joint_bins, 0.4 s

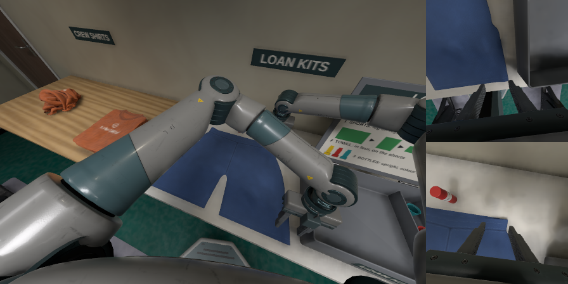R joints 91 37 -107 95 -106 70 -103, 698 -233 97, 24 -7 -97, -25 -97 0, 60. L joints 91 -24 -106 101 -83 71 -73, 264 -238 98, -14 4 -99, -25 -97 0, 60. Torso joints 736. Base. Head 7 49. Camera 134 6 658, 65 8 -75, 12 -99 0

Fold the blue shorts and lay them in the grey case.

119 125 124 118 122 118 126 110 108 127 122 125 106 134 132 114 129 128 128 128 128 128
